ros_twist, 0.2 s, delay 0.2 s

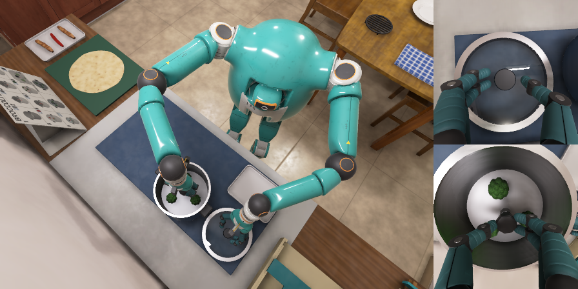R 581 -178 174, 1 4 -100, -6 100 4, 27, tips 0 -22 145, 12 21 146, -12 22 146. L 655 32 49, 41 -23 -88, -47 -88 1, 51, tips 0 34 145, 12 -33 147, -12 -33 147. Base. Camera 731 -33 1028, -39 -10 -92, -33 94 4

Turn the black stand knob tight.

right_twist: {linear: {x: -0.001, y: 0.001, z: 0.024}, angular: {x: 0.01, y: 0.00, z: 0.10}}
right_gripper: {position: 0.012}
right_thumb: {thumb_x: 0.000, thumb_y: 0.000, thumb_z: 0.000}
right_index: {index_x: 0.000, index_y: 0.000, index_z: 0.000}
right_middle: {middle_x: 0.000, middle_y: 0.000, middle_z: 0.000}
left_twist: {linear: {x: 0.000, y: 0.000, z: 0.000}, angular: {x: 0.00, y: 0.00, z: 0.00}}
left_gripper: {position: 0.051}
left_thumb: {thumb_x: 0.000, thumb_y: 0.000, thumb_z: 0.000}
left_index: {index_x: 0.000, index_y: 0.000, index_z: 0.000}
left_middle: {middle_x: 0.000, middle_y: 0.000, middle_z: 0.000}
cmd_vel: {linear: {x: 0.000, y: 0.000}, angular: {z: 0.00}}
